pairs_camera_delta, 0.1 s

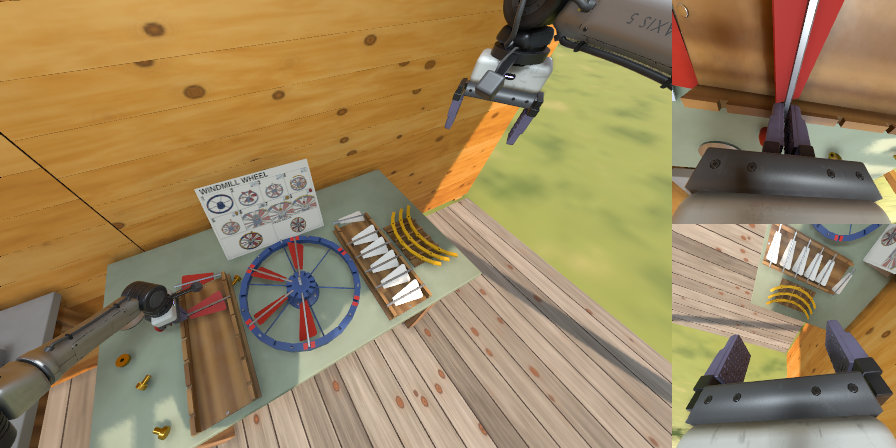R 260 -176 415, 0 62 78, -86 -39 32, 94. L -509 301 754, 0 62 78, 46 69 -55, 6. Base. Head -3 52. Camera 821, 0 -62 -78

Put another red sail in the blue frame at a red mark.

R: position x=+0 y=+0 z=+0 | L: position x=+1 y=-8 z=-9 rotation rx=+0.0 ry=+0.0 rz=+0.1 grip=-6 | base forward=+0 left=+0 turn_left=+0.0
